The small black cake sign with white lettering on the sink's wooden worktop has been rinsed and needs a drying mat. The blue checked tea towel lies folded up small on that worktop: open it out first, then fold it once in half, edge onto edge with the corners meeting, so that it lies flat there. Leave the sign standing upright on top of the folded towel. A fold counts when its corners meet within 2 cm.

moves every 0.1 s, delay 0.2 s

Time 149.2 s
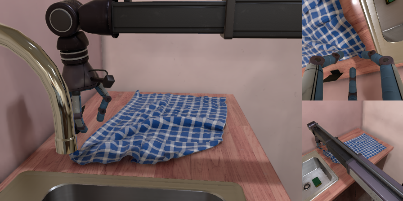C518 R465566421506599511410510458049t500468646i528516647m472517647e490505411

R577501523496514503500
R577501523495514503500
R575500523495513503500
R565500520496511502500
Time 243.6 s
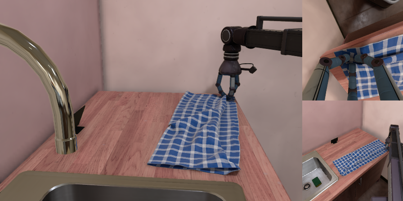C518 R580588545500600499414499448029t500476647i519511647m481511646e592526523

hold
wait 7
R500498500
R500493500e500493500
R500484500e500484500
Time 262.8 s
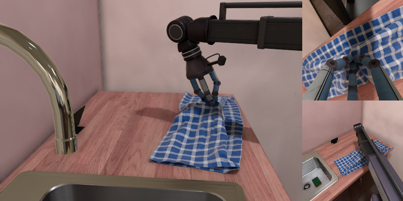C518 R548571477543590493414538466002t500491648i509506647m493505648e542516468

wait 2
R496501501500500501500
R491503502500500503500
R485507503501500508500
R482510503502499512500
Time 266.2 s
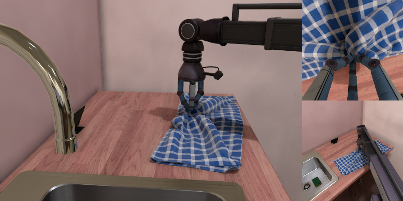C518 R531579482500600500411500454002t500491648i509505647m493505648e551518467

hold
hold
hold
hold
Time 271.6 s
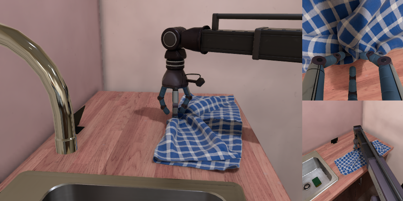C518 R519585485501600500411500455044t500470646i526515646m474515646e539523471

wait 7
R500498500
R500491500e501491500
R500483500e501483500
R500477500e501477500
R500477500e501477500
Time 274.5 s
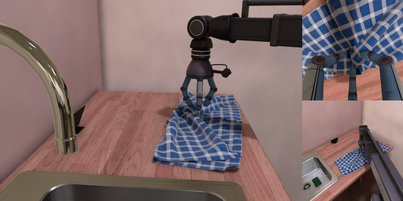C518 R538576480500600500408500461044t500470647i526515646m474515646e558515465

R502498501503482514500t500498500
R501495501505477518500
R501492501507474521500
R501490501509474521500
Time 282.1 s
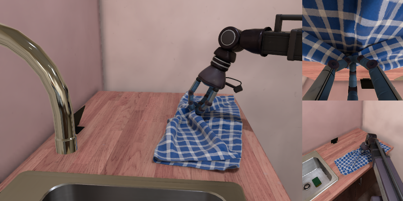C518 R537579482460591506443480421001t500495647i506504648m489507648e580523461

R500499500
R500494500e500494500
R500489500e500490500
R500488500e500488500
hold
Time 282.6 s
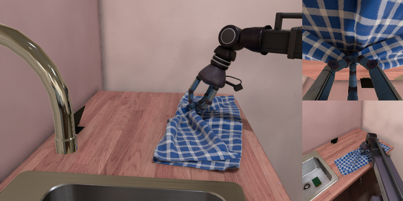C518 R537577482460591506443480421001t500495647i506504648m489507648e580522461

hold
hold
R501503499500500496500
R503506499499500492500
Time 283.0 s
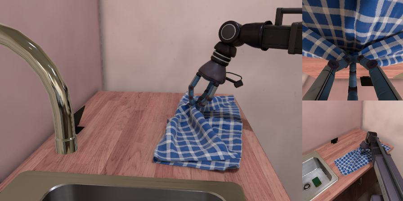C518 R537576482460591506443480421001t500495647i506504648m489507648e580520461

R506510498498500486500
R509511498498500482500
R511510497498500480500
R512508497498500479500
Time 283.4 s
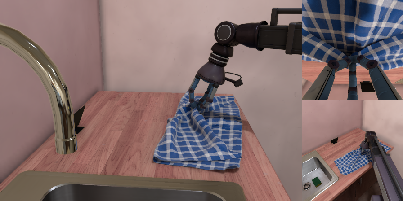C518 R539579481472596504440486421001t500495647i506504648m489507648e575520462

R513506497497500479500
R514503496497500479500
R516500496497501479500
R519497495497501479500
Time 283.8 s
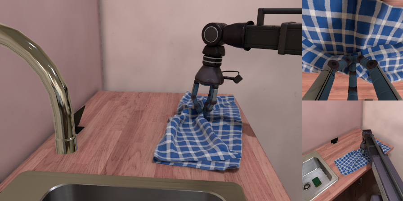C518 R544581480496600501438498421001t500495647i506504648m489507648e566520463

R521495496497502479500
R522492495497503479500
R521491496498504481500
R517492496498503485500
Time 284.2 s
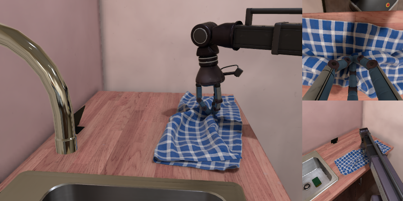C518 R552580478521598497438511422001t500495647i506504648m489507648e559520465

R511494498499502491500
hold
hold
hold
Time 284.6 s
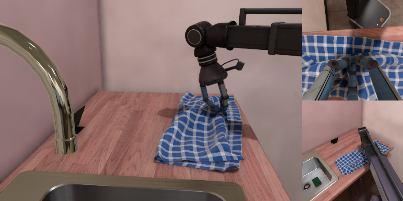C518 R557578477534594494438518424001t500495647i506504648m489507648e556520465

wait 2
R500497500
R500491500e500491500
R500483500e500483500
R500478500e500479500
R500480500e500480500
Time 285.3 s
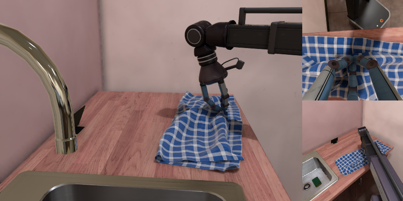C518 R557575477534594494438518424001t500495647i506504648m489507648e556517465

R500487500
hold
hold
hold
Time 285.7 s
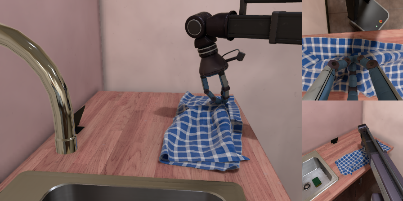C518 R557570477534594494438518424001t500495647i506504648m489507648e556512465

hold
R504499499500501498500
R508498498500501496500
R513496496500502494500
R516495495500502493500
R516494495500502493500
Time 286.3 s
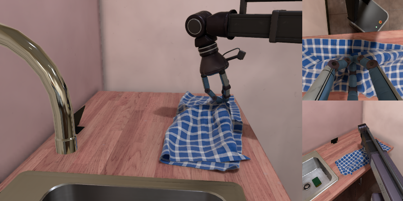C518 R559570477536593494437519424001t500495647i506504648m489507648e556512465

R513495497500502494500
R508496498
R504498499
hold
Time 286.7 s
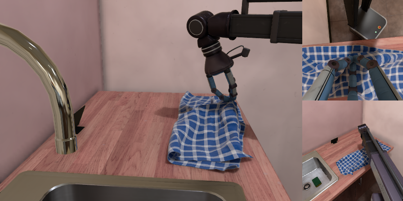C518 R564568475543590493437524426001t500495647i506504648m489507648e557512464

hold
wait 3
R499502500500500503500
R498505500501500507500
R497509500501500512500
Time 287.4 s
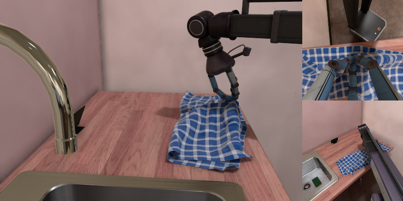C518 R564568475544590493437524426001t500495647i506504648m489507648e558512464

R497510501502500515500
R496511501502500516500
R496509501503500516500
R496507500503500515500
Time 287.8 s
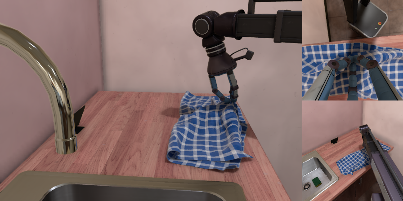C518 R563571475529596495434516427001t500495647i506504648m489507648e565512463

R497505500502500512500
R498503500501500508500
hold
hold
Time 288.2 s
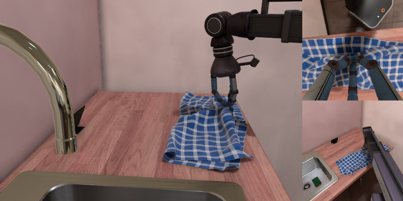C518 R562573475515599497432508427001t500495647i506504648m489507648e572512461

hold
hold
R500502500
R500507500e500507500
R500514500e500514500
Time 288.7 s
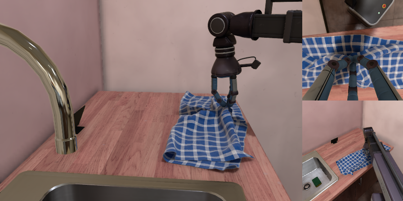C518 R561574475513599497432507427001t500495647i506504648m489507648e572512461

R500516500e500517500
R500513500e500513500
hold
hold
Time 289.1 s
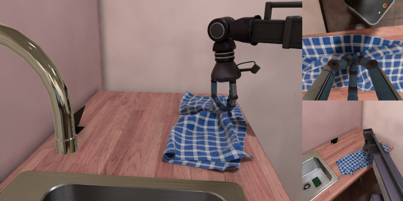C518 R561578476513599497432507427001t500495647i506504648m489507648e572517461

hold
R499500497501500503500
R497501495502500507500
R496501493502500510500
R495501494502500511500
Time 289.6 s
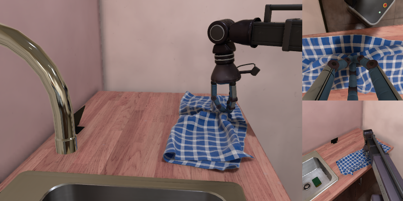C518 R561579475512599498432506427001t500495647i506504648m489507648e573518460

R496501496
R498501498501500504500
hold
hold
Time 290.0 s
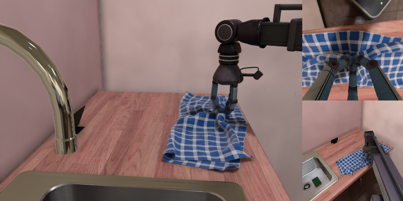C518 R559579473501600500432501427001t500495647i506504648m489507648e578518457

hold
hold
R500502500
R500508500e500508500
R500516500e500516500
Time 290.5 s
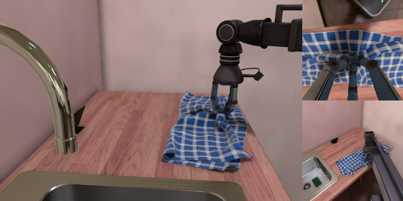C518 R559579473500600500432501427001t500495647i506504648m489507648e578518457

R500520500e500520500
R500517500e500517500
hold
hold
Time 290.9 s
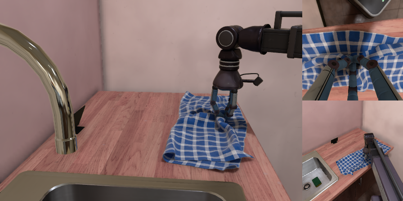C518 R559585473500600500432501427001t500495647i506504648m489507648e578523457

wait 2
Rt500504497i493496495m509494494
Rt500489499i506504498m497501497
Rt500476501i517510499m487507498
Rt500480500i519512500m485509499
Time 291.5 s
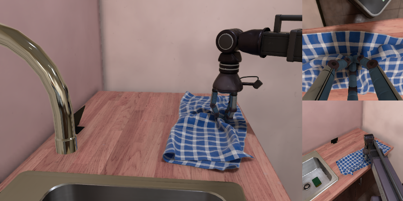C518 R559586473500600500432501427002t500493647i507504647m489507647e578524457

Rt500483500m486508501
Rt500494499i508505500m493504501
Ri503501500
hold
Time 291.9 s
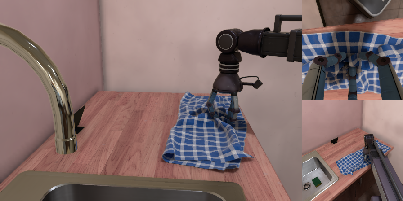C518 R559586473500600500432501427043t500470647i526515647m474515647e578524457

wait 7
R500499500
R500493500e500493500
R500484500e500484500
R500475500e500477500
R500471499e500473500
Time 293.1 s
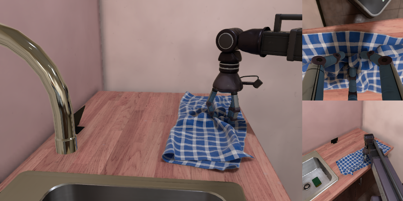C518 R559583473500600500432501427043t500470647i526515647m474515647e578522457

R500472499e500472500
R500477500e500478500
hold
hold
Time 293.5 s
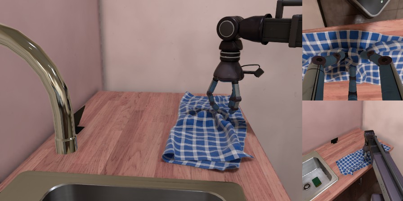C518 R559574473500600500432501427043t500470647i526515647m474515647e578513457

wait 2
R500500498500501500500
R499500488500506500500t500497500i502502500m498501500
R498500474500513499500
R497500457500523498500
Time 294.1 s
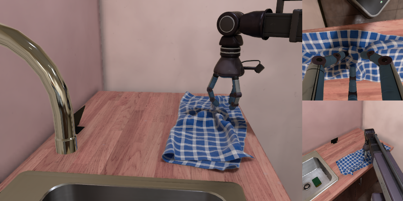C518 R559573473500600500431501427044t500470647i526515647m474515647e578512456

R496500445500530498500
R495500437500534498500
R495500435500535497500
R496500434500536497500
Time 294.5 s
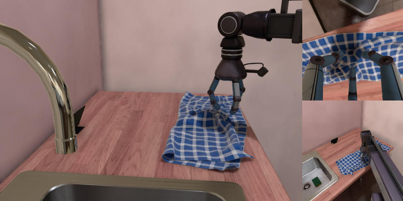C518 R558573456503600500412502453048t500467647i528517647m472516647e577512442

R496500434500536497500
R496500434501536497500
R496500436501535497500
R496500444501531498500
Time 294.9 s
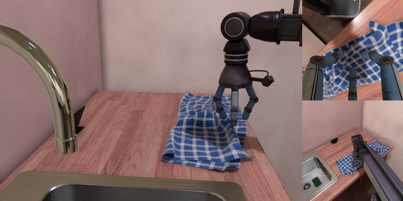C518 R556573433506600499400506493049t500467647i528517647m472516647e575512423

R497500456501524499500
R498499473500515499500
R499499487
hold
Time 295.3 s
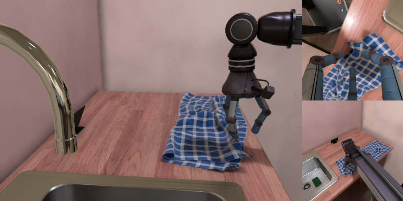C518 R555573418508600499403508522049t500467647i528517647m472516647e574512410

hold
hold
R503500502500498501500t500502500i498499500m501499500
R505501504500496502500t500504499i495497499m505497499
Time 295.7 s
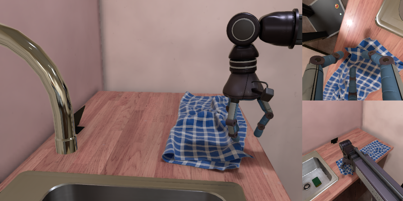C518 R554573416508600498404509525049t500467647i528517647m472516647e573512410

R507501505500494503500t500502500i498499500m501499500
R507500505500494503500
R505500503500495502500i501500500
hold
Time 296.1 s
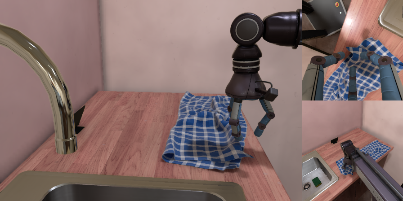C518 R556573417506600498402506520043t500470647i525515646m474515647e577512411

hold
hold
hold
R500505500e499505501
R500513500e499513501
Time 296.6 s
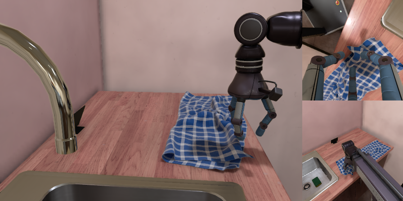C518 R557573418505600499402505517044t500470647i526515646m474515647e578512411

R500523500e500521501
R500530500e500526500
R500533500e500528500
R500532500e500528500
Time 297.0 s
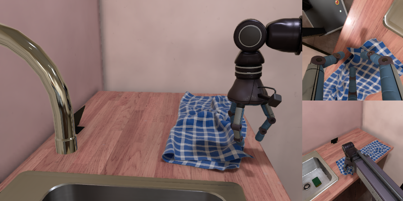C518 R557579418505600499402505517044t500470647i526515646m474515647e578518411

R500527500e499527501
R500518500e499518501
hold
hold
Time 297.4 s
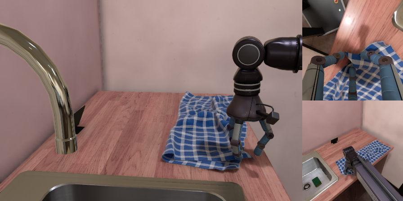C518 R557589418505600499402505517044t500470647i526515646m474515647e578527411

hold
Rt500502500i499499500m502499500
Rt500505500i496498500m505498500
Rt500505500
Rt500505500i496498500m505497500
Rt500505500i496498500m505497500
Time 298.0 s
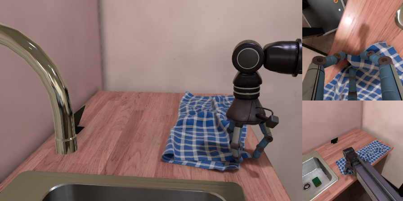C518 R557589418505600499402505517037t500474647i523514646m477514647e578527411

Rt500505500i496498500
Rt500505500i496498500m505497500
Rt500505500i496498500m505497500
Rt500505500i496497500m505497500
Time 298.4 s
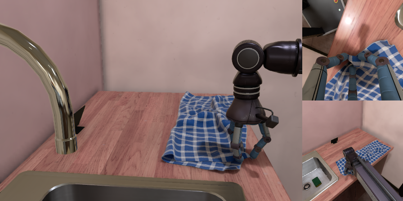C518 R557589418505600499402505517027t500479647i519511646m481511647e578527411

Rt500505500i496497500m505497500
Rt500505500i496497500m505497500
Rt500506500i496497500m506497499
Rt500506500i495497500m506497499
